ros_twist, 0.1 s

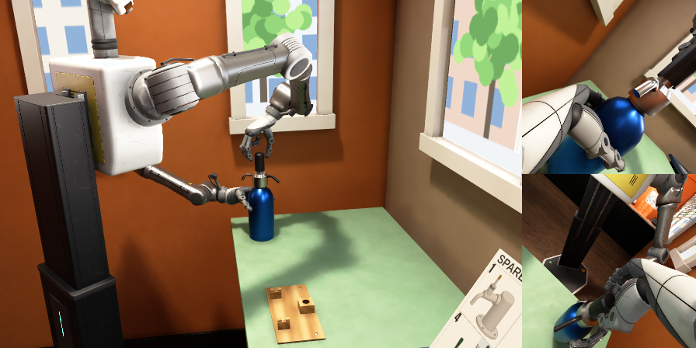R 584 -6 1078, 0 1 -100, -89 45 0, 45, tips 14 21 134, 25 81 136, 7 82 135, -11 43 71. L 589 -5 894, -8 -98 -17, -100 8 0, 89, tips 10 4 134, 24 -101 135, 6 -102 135, -11 -103 132. Base. Camera -555 -1196 1564, 66 68 -32, 71 -70 -3

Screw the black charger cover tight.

right_twist: {linear: {x: -0.002, y: 0.004, z: 0.003}, angular: {x: 0.00, y: -0.01, z: 0.10}}
right_gripper: {position: 0.045}
right_thumb: {thumb_x: 0.000, thumb_y: 0.000, thumb_z: 0.000}
right_index: {index_x: 0.000, index_y: 0.000, index_z: 0.000}
right_middle: {middle_x: 0.000, middle_y: 0.000, middle_z: 0.000}
right_ring: {ring_x: 0.000, ring_y: 0.000, ring_z: 0.000}
left_twist: {linear: {x: 0.000, y: 0.003, z: 0.000}, angular: {x: 0.00, y: 0.00, z: 0.00}}
left_gripper: {position: 0.074}
left_thumb: {thumb_x: 0.000, thumb_y: 0.000, thumb_z: 0.000}
left_index: {index_x: 0.000, index_y: 0.000, index_z: 0.000}
left_middle: {middle_x: 0.000, middle_y: 0.000, middle_z: 0.000}
left_ring: {ring_x: 0.000, ring_y: 0.000, ring_z: 0.000}
cmd_vel: {linear: {x: 0.000, y: 0.000}, angular: {z: 0.00}}
